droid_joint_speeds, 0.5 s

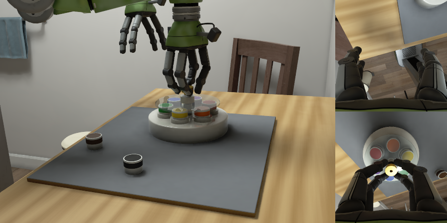R joints -31 28 21 52 45 -127 -167, 541 78 109, 0 -1 -100, -45 -89 1, 11, tips 18 -13 147, 18 14 147, -18 14 147, -18 -14 147. L joints 29 -40 63 97 120 160 159, 346 302 167, 11 -12 -99, -28 -96 9, 126, tips 18 74 147, 18 -74 147, -18 -74 147, -18 74 147. Torso joints 800. Base. Camera 771 -701 311, -32 90 -30, 94 33 -3

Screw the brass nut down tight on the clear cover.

[0.01, -0.01, 0.02, -0.03, 0.00, 0.01, 0.20, 1.00, 0.000, 0.018, -0.005, 0.000, -0.024, -0.007, 0.000, -0.023, -0.007, 0.000, 0.022, -0.007, 0.00, 0.00, 0.00, 0.00, 0.00, 0.00, 0.00, 0.00, 0.000, 0.000, 0.000, 0.000, 0.000, 0.000, 0.000, 0.000, 0.000, 0.000, 0.000, 0.000, 0.000, 0.000, 0.000, 0.000]
